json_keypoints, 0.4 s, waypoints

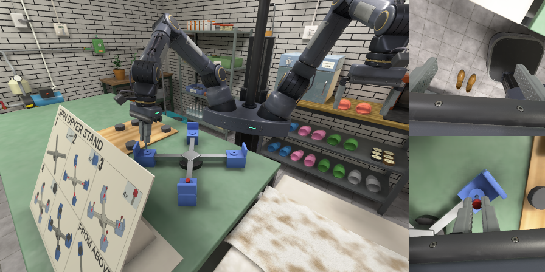R 597 -251 927, 17 -3 -98, -20 -98 0, 12. L 361 384 1067, 0 0 -100, 0 -100 0, 110. Base. Camera 1032 156 1250, -81 -34 -48, -39 92 2
{"right": {"points": [576.1, -246.5, 1044.8, 600.0, -235.0, 926.6, 593.6, -266.2, 926.6]}, "left": {"points": [361.2, 383.6, 1187.5, 361.0, 318.5, 1067.5, 360.9, 448.5, 1067.5]}, "base": [0.0, 0.0, 0.000]}

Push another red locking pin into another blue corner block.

{"right": {"points": [575.5, -245.5, 1035.4, 598.4, -239.9, 917.3, 594.4, -259.5, 917.3]}, "left": {"points": [361.0, 383.5, 1187.5, 361.0, 318.5, 1067.5, 360.9, 448.5, 1067.5]}}
